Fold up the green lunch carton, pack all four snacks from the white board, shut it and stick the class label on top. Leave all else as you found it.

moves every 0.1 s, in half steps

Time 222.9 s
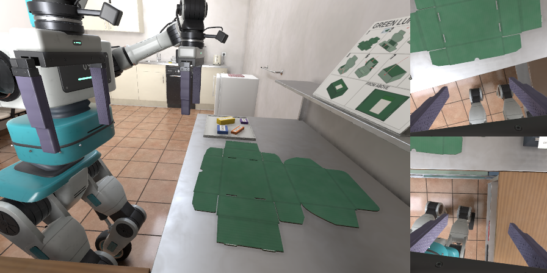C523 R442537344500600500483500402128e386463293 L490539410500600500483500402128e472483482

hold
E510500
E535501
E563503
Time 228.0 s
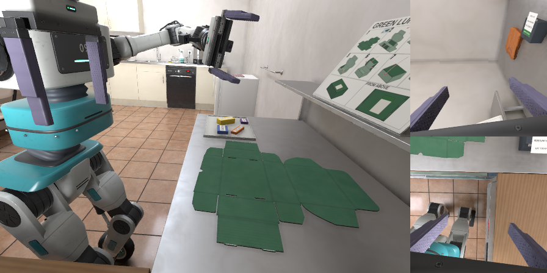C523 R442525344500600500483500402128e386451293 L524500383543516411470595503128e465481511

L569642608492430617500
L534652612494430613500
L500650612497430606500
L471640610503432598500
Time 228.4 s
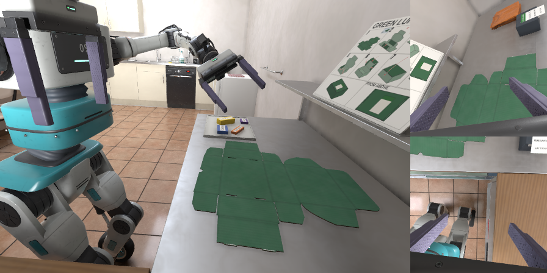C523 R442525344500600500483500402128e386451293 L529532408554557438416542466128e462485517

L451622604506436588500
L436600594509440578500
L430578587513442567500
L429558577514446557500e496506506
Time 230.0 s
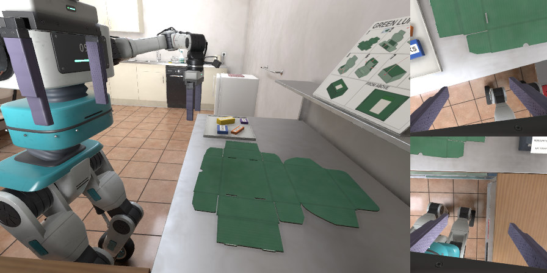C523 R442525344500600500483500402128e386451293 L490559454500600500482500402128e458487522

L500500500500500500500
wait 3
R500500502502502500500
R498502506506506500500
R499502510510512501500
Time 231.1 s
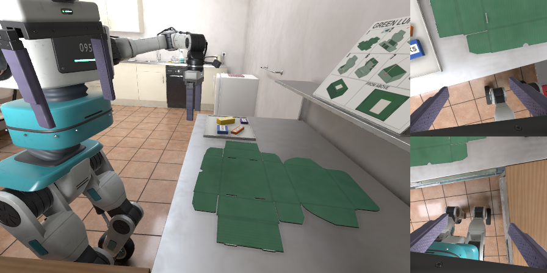C523 R442526348500599517463516408128e383454291 L490559454500600500482500402128e458487522

R510494533534542506500e477520486
R517488537539546507500e475524482
R521482539545550509500e475528482
R528474536549556513500e471532480
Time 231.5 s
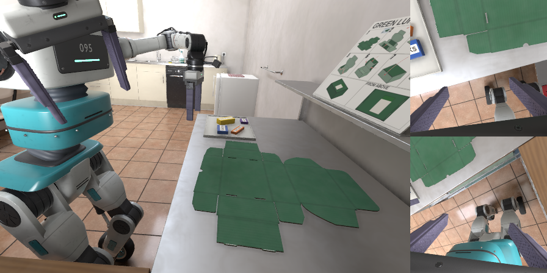C523 R445523356506589544433537435128e377459287 L490559454500600500482500402128e458487522

R538462535555560516500e472538478
R550448533561564518500e470542478
R560438522568568524500e469544480
R567430510572568529500e473548480
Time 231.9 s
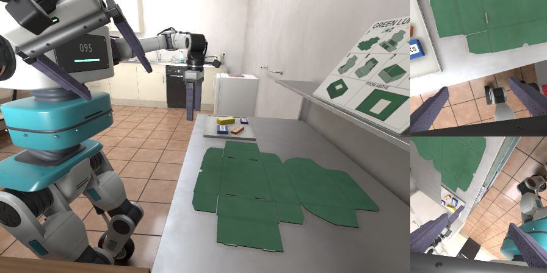C523 R456512363524563574409541495128e371468283 L490559454500600500482500402128e458487522

R576426493578568533500e477554480
R582428474583568539500
R585434456589564544500
R586448438594560550500
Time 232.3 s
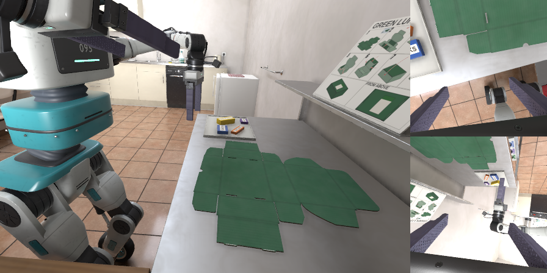C523 R474497358553523582417495555128e367480279 L490559454500600500482500402128e458487522

R587468424596556556500e499562484
R587494418600552561500e505568484
R583524418603548565500e515568487
R579556425601544569500e521562489
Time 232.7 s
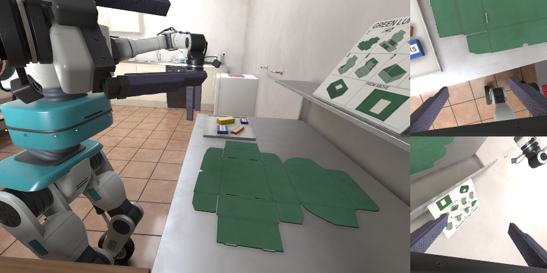C523 R490494342576500565454428552128e368494276 L490559454500600500482500402128e458487522

R570586437599540574500e527556490
R559614456597536578500e534554494
R547636479592532580500e542552495 Le498498500
R530652502586532582500e548544497
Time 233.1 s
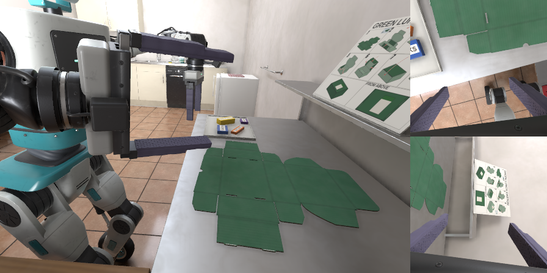C523 R504515330590508542515402487128e375506274 L490558454500600500482500402128e458487522

R519640517580532581500e554534500
R511610517569534576500e556520502
R503582518555534568500e554508502
R493566522544532565500e552502502
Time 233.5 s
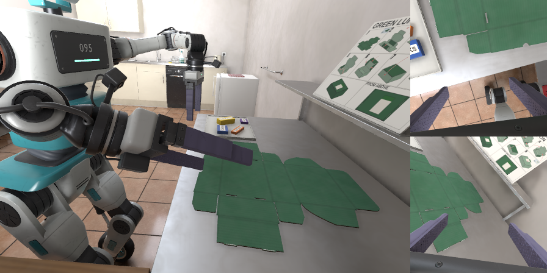C523 R509544334584543533552454427128e387511274 L490559454500600500482500402128e458487522

R482560527538532564500e557496506
R470554528532530562500e555490508
R462548525524530559500e549480507
R453540521516528557500e549476509
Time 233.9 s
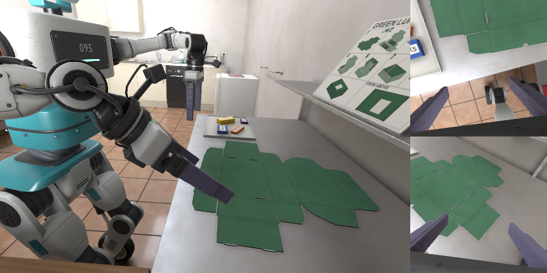C523 R503557340564571529543499409128e398508276 L490559454500600500482500402128e458487522

R447530518510528555500e549472511
R443524510505528552500e543468511
R440516502499526546500e537466512 Le502508500
R440510498495526542500e531462512
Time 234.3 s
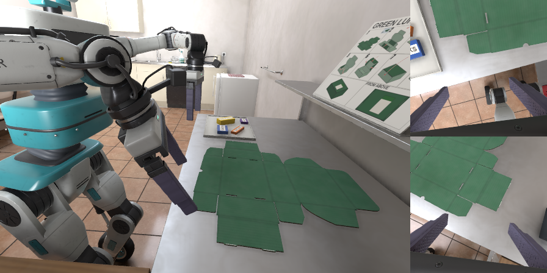C523 R490562342538590522519516403128e407502278 L490559454500600500482500402128e458487522

R443504494493524539500e529468512
R447496490490522535500e525466512 L500498500
R451492485490520531500e521464513
R457490485490518525500e517474511
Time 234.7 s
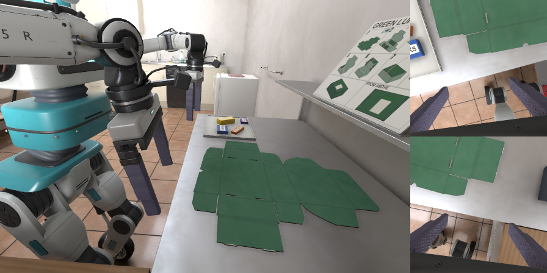C523 R478562340516598511497512401128e413494281 L490559454500600500482500402128e458488522

R461490487489516521500e513476509
R465490486489514519500e513478509
R473490488491512515500e511482509
R481492491493508511500e509484507
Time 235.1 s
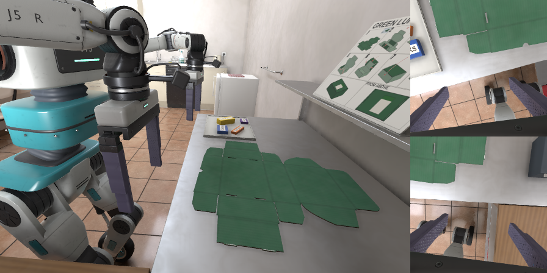C523 R470559337503600502485503401128e415489283 L490559454500600500482500402128e458488522

R488494495494506506500
R494496496
R498500498500500502500
hold
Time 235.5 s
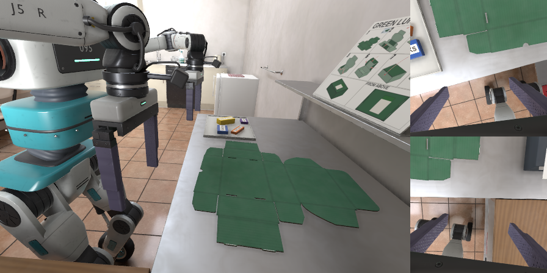C523 R469559336500600500482500402128e415488283 L490559454500600500482500402128e458488522

hold
hold
B501500503
B506500516
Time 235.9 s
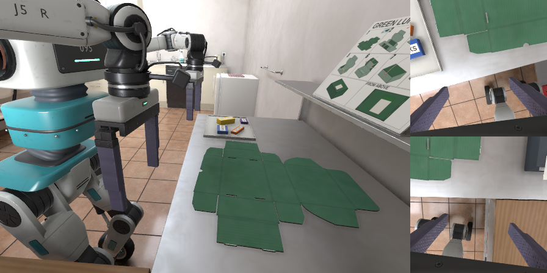C523 R469559336500600500483500402128e416488283 L490559455500600500482500402128e458488523

B511500533
R504500504 L502502502 B515501542
B514501539
B509500524
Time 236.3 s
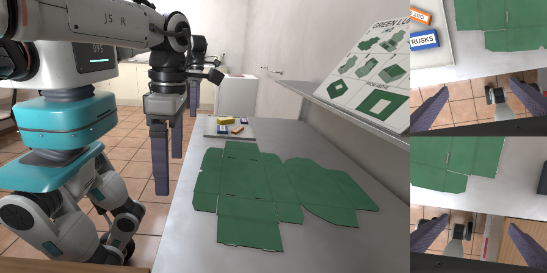C523 R484559348500600500495500400128e436488288 L491559467500600500494500400128e451488530

R498500498
R496500496
hold
hold
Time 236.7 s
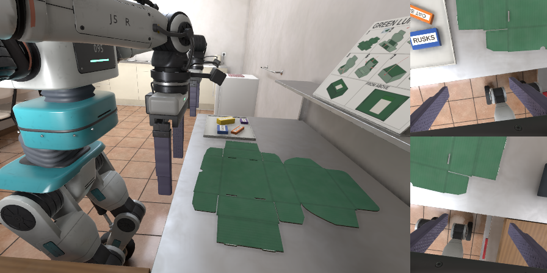C523 R484559347500600500495500400128e438488288 L490559467500600500494500400128e450488531

hold
hold
R506508506500500500487 L508508494500500500487
R515520513500502500474 L519520487500502500474
R527536522502504500500 L533534478498504500500
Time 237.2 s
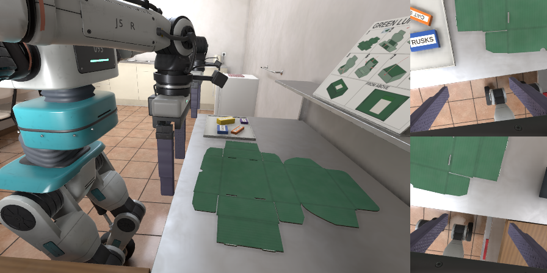C523 R485560348500600500495500400128e440489289 L491560466500600500494500400128e452489529

R536546528502504500461 L546546471498504500461
R542554537502504498500 L554556465498504500500
R546560539502506498460 L560560461498506500481
R546562539502506498500 L560560459498506500500
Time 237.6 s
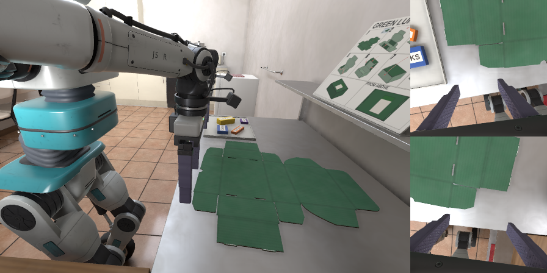C523 R494572356500600501490501400110e449493296 L504572458499600499490498401080e462493520

R546562539502506498470e542522541 L558560461498504498500e537524452
R538562534504504498500e534524536 L548562467496504498500e533526454
R529560526502504498500 L536562474
R517556517 L521556481498502498500
